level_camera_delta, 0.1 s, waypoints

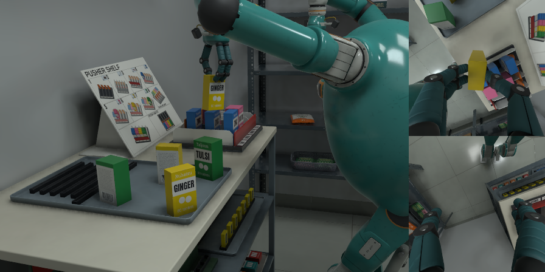R 399 153 1567, 0 100 1, -64 1 -77, 126, tips 0 -75 146, 12 74 147, -12 74 147. L 22 161 1222, -7 100 -7, -62 1 78, 25, tips 0 21 145, 12 -21 146, -12 -21 146. Base. Camera 400, -1 27 96, 100 4 0

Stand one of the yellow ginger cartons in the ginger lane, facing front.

R500500500499500500500 L543500588499472502486t500489496i500507498m500507498 B500499500
